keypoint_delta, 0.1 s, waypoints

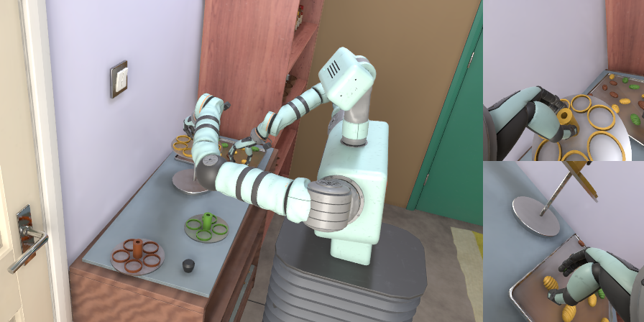R 102 896 1535, 0 100 0, -98 0 20, 35, tips 12 16 104, 18 63 106, 3 64 105. L -59 747 1426, 23 92 31, 83 -2 -56, 19, tips 12 -22 104, 18 -52 106, 4 -54 105. Base. Camera 948, 6 50 86, 99 -12 0

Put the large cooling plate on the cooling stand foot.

R499500501497501500506501498t500500500i500500500m500499500 L500549500488500508511500492t502483495i499512496m500506498 B500500500
